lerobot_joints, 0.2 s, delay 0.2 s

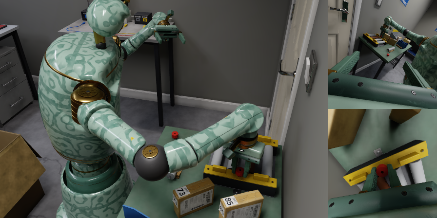R joints 97 55 -74 85 -138 122 109, 585 -366 68, 0 0 -100, -85 53 0, 26. L joints 8 57 40 115 -72 99 -70, 409 332 237, 25 -95 -17, -95 -28 17, 110. Torso joints 183. Base. Camera 358 -1017 760, 0 83 -56, 100 -3 -4
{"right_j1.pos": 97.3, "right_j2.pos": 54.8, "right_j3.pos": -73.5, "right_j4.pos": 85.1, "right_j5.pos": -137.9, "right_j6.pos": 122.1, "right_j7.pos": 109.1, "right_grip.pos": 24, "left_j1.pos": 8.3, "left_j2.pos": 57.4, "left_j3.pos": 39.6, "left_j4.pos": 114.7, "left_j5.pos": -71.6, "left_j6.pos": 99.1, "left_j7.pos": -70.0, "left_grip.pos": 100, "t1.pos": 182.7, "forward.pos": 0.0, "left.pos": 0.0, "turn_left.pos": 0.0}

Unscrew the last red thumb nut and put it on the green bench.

{"right_j1.pos": 102.9, "right_j2.pos": 55.6, "right_j3.pos": -81.9, "right_j4.pos": 85.3, "right_j5.pos": -131.7, "right_j6.pos": 116.8, "right_j7.pos": 57.5, "right_grip.pos": 0, "left_j1.pos": 8.3, "left_j2.pos": 57.4, "left_j3.pos": 39.6, "left_j4.pos": 114.7, "left_j5.pos": -71.6, "left_j6.pos": 99.1, "left_j7.pos": -70.0, "left_grip.pos": 100, "t1.pos": 182.7, "forward.pos": 0.0, "left.pos": 0.0, "turn_left.pos": 0.0}
